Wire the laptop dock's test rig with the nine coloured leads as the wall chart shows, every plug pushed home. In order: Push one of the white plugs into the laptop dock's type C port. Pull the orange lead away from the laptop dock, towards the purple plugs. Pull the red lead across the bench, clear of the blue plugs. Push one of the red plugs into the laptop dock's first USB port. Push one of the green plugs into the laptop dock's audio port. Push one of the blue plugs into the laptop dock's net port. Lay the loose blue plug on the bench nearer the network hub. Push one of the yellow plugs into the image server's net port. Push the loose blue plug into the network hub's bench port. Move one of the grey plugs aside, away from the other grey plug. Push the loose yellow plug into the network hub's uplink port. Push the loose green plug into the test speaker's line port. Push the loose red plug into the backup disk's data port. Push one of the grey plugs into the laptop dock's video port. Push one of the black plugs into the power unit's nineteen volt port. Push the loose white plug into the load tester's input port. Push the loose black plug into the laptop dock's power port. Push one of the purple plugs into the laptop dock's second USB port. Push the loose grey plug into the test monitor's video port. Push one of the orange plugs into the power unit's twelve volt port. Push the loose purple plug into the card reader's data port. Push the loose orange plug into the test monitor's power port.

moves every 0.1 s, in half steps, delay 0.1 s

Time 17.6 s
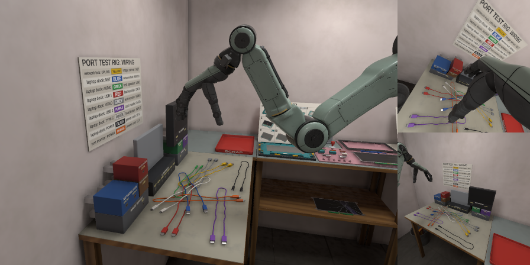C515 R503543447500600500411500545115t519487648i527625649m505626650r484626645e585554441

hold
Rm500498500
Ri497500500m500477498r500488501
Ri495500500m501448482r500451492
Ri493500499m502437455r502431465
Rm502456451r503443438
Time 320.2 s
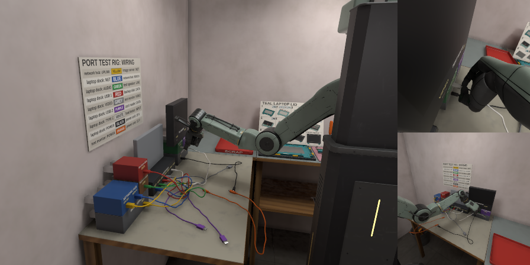C515 R486615580464592513531499595000t521547627i525566630m508553581r487551572e574578499

R503496499t501490501i499509500r500498508
R511494494500498500500m500500503
R529494478501486498500t500497500i500501500
R547494464499474497500t500500501m500500504
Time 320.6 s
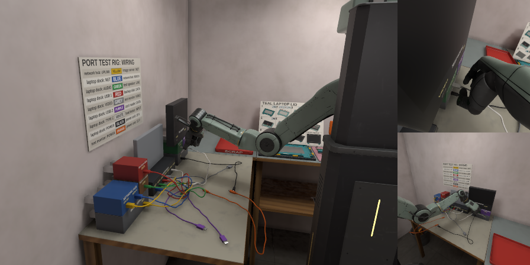C515 R489614578464592511526498597007t522538628i524575630m508553587r487549580e578582497

R557496451498466499500t500501500
R561500441498460499500t500501500
R559508434499456497500
R559510430498454499500
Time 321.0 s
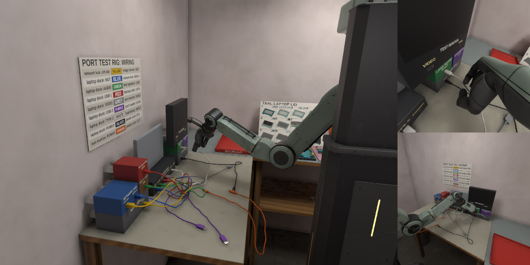C515 R502614565463593500498499600006t522539629i524574630m508552589r487549580e594594490

R560512428498452499500
R561514431496452498500
R561516431496450500500
R559516430496450500500
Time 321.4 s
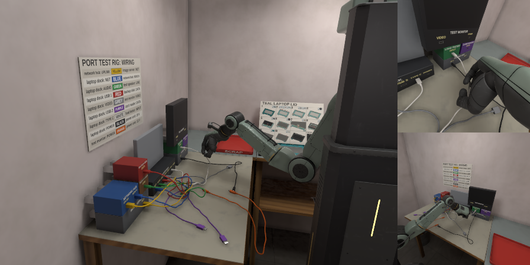C515 R515617549466593486462500592006t522539629i524574630m508552589r487549580e611602482

R559518430494452499500
R558520432494452499500
R560522433494450499500
R560524433492452499500
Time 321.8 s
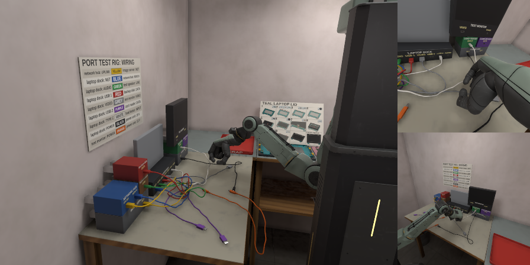C515 R527621535473593474435502576006t522539629i524574630m508552589r487549580e623605475

R561526431492452499500
R562528433492452499500
R552528446492462499500
R538524462494474499500
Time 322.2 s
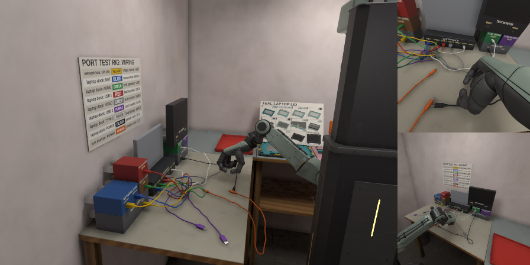C515 R540626520484591463413505549006t522539629i524574630m508552589r487549580e630606469

R523516477496484498500
R509510489496492498500
hold
hold
